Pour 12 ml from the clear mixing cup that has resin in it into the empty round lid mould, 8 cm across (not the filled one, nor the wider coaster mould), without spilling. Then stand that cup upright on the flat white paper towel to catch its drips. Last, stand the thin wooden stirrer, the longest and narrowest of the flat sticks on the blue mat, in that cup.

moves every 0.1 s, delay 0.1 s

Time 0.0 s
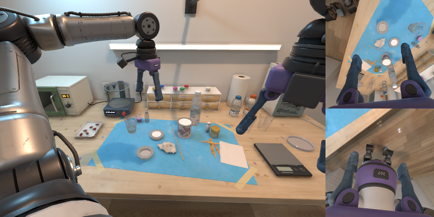C529 R546545293500600500568500426100e593509231 L485554369500600500433500574100e413506335

hold
L499501501
L496503504501501501500
L491506508503503502500
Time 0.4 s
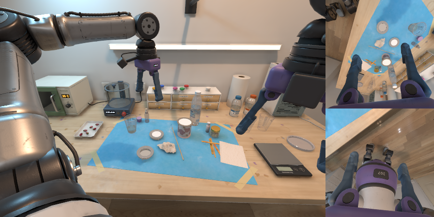C529 R546545293500600500568500426100e593509231 L485554369500600500433500574100e413506335

L485510513505505504500e494503498
L479515517507507506500e493502496
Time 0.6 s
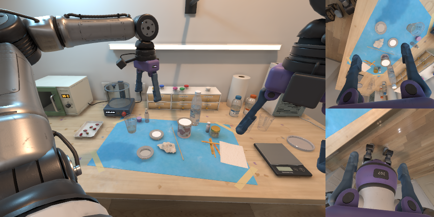C529 R545545293500600500568500426100e593509231 L483556371498600502434498575100e412507335

L473518520508509508500e490506496
L468521523509511510500e489510497
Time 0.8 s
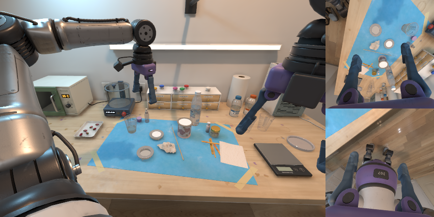C529 R545545293500600500568500426100e593509231 L479559375494600507438491578100e411507334

L465524525509514512500e488511497
L462526525509516514500e488512497
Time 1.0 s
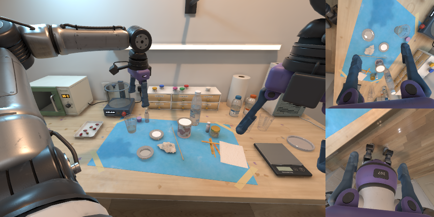C529 R545545293500600500568500426100e593509231 L472563380488598514446482582100e408510333

L461526525508519516500e487513497
L462527523508522519500e488515498
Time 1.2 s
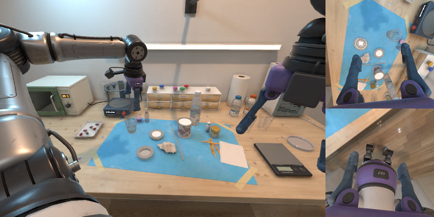C529 R545545293500600500568500426100e593508231 L464569386481595523459471586100e405512333

L465528521507524521500e488517498
L470528519505526521500e489519498
